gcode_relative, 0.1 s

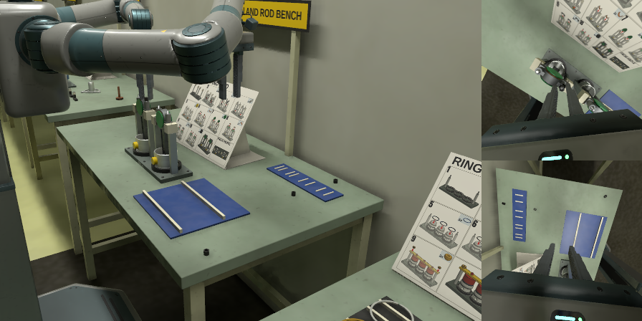R 499 -377 327, 1 0 -100, -100 0 -1, 36. L 417 53 243, 0 0 -100, 70 -71 0, 21. Base. Camera -129 -1360 604, 52 77 -38, 83 -56 1

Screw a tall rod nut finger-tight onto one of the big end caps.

T2 G91 G1 X0.8 Y0.3 Z0.2 A-0.2 B-0.4 C0.1 S0.2
